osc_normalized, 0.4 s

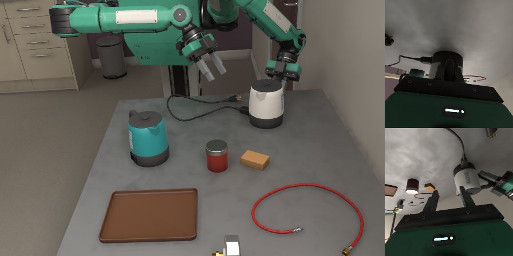R 478 270 173, 27 54 -80, -89 47 1, 54. L 401 455 54, 61 -25 -75, 38 92 1, 18. Camera 1606 451 663, -83 -20 -51, -19 98 -8

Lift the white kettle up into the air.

[0.000, 0.000, 0.000, 0.000, 0.000, 0.000, 0.02, 0.002, 0.002, 0.036, 0.000, 0.000, 0.000, 1.00]
